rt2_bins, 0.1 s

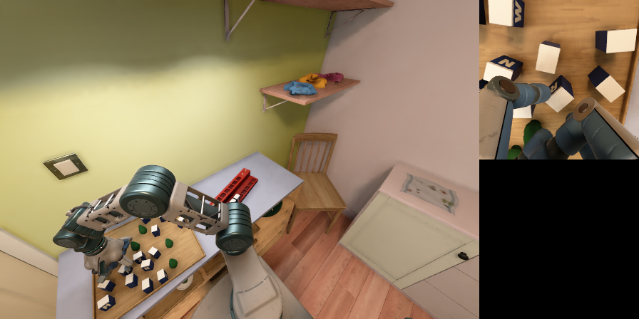R 473 315 879, 0 0 -100, 75 66 0, 32, tips 0 -26 158, -23 0 98, 0 25 158, -21 0 125. Base. Camera 6 108 1577, 61 -50 -62, -64 -77 0

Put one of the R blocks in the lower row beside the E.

0 128 128 123 128 128 128 204 128 128 128 128 128 128 128 128 128 128 128 128 128 128 128
